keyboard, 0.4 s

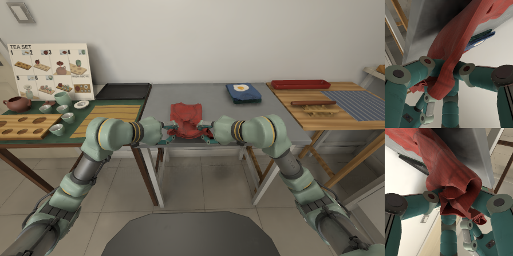R 37 392 430, -64 50 58, -66 2 -75, 2, tips 0 -10 144, 8 4 143, -8 4 143. L -69 392 429, 61 50 61, -69 -3 72, 2, tips 0 10 143, 9 -3 143, -7 -2 142. Base. Camera 485, 0 67 75, 100 0 0

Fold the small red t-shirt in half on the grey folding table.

R> a2 r20 s1 k7 z16 L> a1 r20 s1 k7 z16
